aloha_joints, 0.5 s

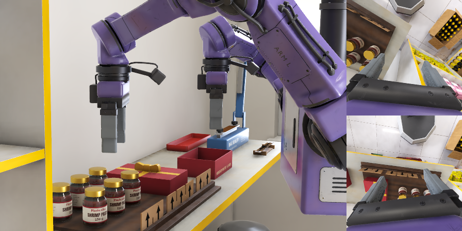R joints 149 74 67 142 -12 -122 110, 281 -223 1080, 0 0 -100, 0 100 0, 94. L joints 147 9 43 91 -5 -85 70, 486 52 1076, 0 0 -100, 0 100 0, 94. Torso joints 721. Base. Camera 294 1179 1290, 6 -99 -14, -100 -7 1
[2.562, 0.163, 0.749, 1.581, -0.093, -1.481, 1.219, 1.00, 2.593, 1.291, 1.169, 2.481, -0.205, -2.137, 1.922, 1.00, 0.721, 0.000, 0.000, 0.000]

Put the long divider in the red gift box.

[2.590, 0.210, 0.729, 1.637, -0.110, -1.468, 1.202, 1.00, 2.525, 1.306, 1.169, 2.478, -0.285, -2.118, 1.727, 0.57, 0.721, 0.000, 0.000, 0.001]
